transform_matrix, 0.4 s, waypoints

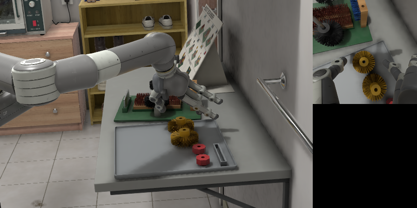R 580 313 84, 3 51 -86, 100 0 3, 103, tips 0 -64 176, 30 125 157, 0 62 178, -30 124 157. Camera 1124 -1166 690, -37 86 -35, 93 37 -5
matrix: -0.014 1.000 0.026 0.580 0.860 -0.001 0.510 0.313 0.510 0.030 -0.860 0.084; gripper: 0.103; thumb: 0.000 -0.064 0.176; index: 0.030 0.125 0.157; middle: 0.000 0.062 0.178; ring: -0.030 0.124 0.157

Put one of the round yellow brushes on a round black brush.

matrix: -0.012 0.999 0.030 0.579 0.860 -0.005 0.510 0.313 0.510 0.032 -0.860 0.074; gripper: 0.104; thumb: 0.000 -0.065 0.176; ring: -0.030 0.125 0.157
